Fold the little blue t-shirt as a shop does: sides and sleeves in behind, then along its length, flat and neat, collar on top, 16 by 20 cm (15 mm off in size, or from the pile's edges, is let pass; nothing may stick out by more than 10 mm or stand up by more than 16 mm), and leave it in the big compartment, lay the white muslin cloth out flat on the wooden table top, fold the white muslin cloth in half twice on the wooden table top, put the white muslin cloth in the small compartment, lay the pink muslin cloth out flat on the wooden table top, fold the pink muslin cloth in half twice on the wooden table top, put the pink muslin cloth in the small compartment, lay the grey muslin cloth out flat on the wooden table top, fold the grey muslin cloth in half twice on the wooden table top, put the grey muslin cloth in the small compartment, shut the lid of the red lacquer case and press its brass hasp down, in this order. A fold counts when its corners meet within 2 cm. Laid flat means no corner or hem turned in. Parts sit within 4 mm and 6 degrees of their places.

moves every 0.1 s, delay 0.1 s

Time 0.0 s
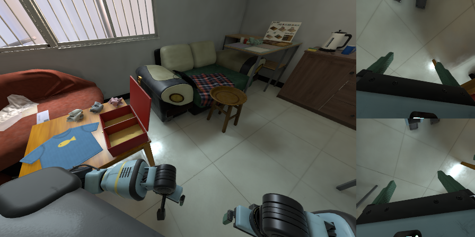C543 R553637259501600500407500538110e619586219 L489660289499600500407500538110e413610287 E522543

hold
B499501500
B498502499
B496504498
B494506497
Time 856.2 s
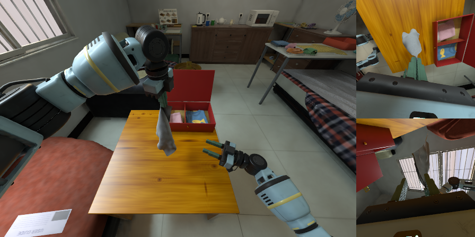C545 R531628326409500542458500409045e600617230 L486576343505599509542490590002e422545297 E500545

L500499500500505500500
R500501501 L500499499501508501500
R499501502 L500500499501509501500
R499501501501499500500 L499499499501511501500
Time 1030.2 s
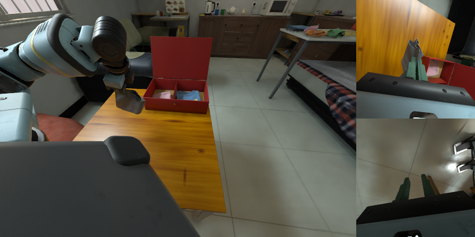C545 R585639212498600505409501458030e593573133 L444567353472589536509465593003e385534324 E550545

R500506500e499510500
R500504500e499508500 Le500499499
Re498506500
R500501500
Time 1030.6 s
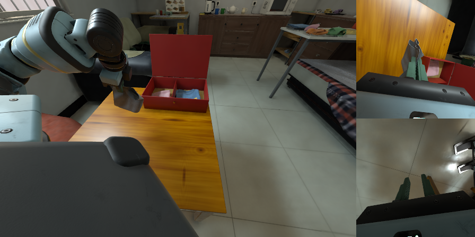C545 R585638212498600505409501458030e592574133 L443564353472589536509465593003e384532323 E550545

hold
hold
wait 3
L502499503
L504498506
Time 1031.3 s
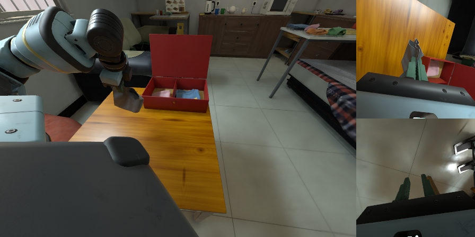C545 R585638212498600505409501458030e592574133 L444564353472589536509465593003e385532323 E550545

L506497510e507497506
L507496514e507493506
L508495516e509496508
L509494517e510498509
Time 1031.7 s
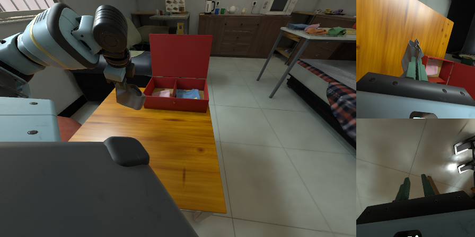C545 R584638212498600505409501458030e592574132 L446563358472589535509466594003e388531326 E550545

L508495516e510497508
L508496514e509497507
L508496514e509498507
L507496514e508493505
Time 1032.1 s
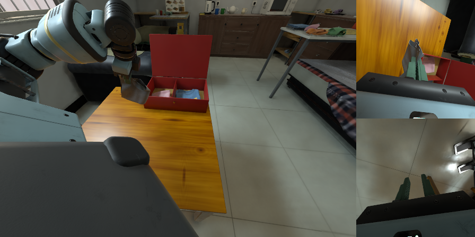C545 R584638212498600505409501458030e592574132 L450560365472589535509466594003e393530330 E550545

L506496514500499500500e506481501
L507497515e507470498
L509497516e508465496
L509497517e510469497
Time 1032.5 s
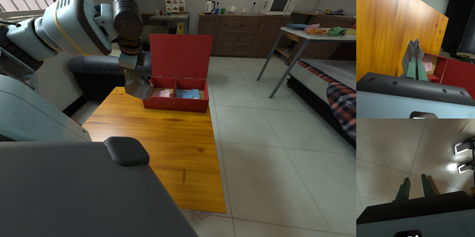C545 R584638212498600505409501458030e592574132 L453559371471589535508466594003e396518330 E550545

L509497517e512478500
L508498517e512486502
L507498517e511489502
L507498517
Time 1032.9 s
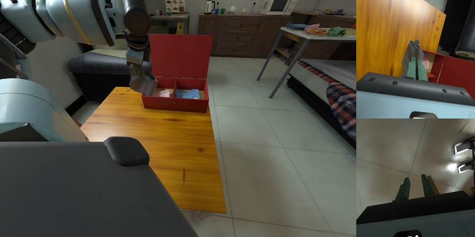C545 R584638212498600505409501458030e592574132 L457558379472589535508466594003e402510330 E550545

L508499517
L507500517
L507500518
L507500518
